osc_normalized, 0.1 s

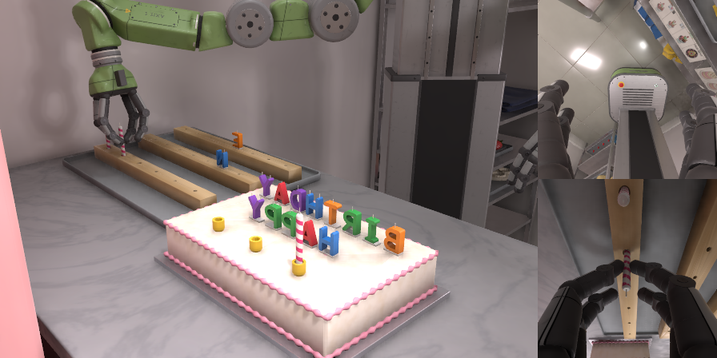R 202 -731 78, 19 18 -97, -69 73 0, 4, tips 19 -10 147, 18 10 147, -18 20 147, -18 -20 147. L 378 87 50, 0 0 -100, 0 -100 0, 126, tips 18 74 147, 18 -74 147, -18 -74 147, -18 74 147. Base. Camera 1308 -376 414, -93 -5 -36, -4 100 -1

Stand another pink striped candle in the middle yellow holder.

[0.003, 0.003, 0.064, 0.000, 0.000, 0.000, 1.00, 0.000, 0.000, 0.000, 0.000, 0.000, 0.000, 0.000, 0.000, 0.000, 0.000, 0.000, 0.000, 0.000, 0.000, 0.000, 0.000, 0.000, 0.000, -1.00, 0.000, 0.000, 0.000, 0.000, 0.000, 0.000, 0.000, 0.000, 0.000, 0.000, 0.000, 0.000, 0.000, 0.000, 0.000]
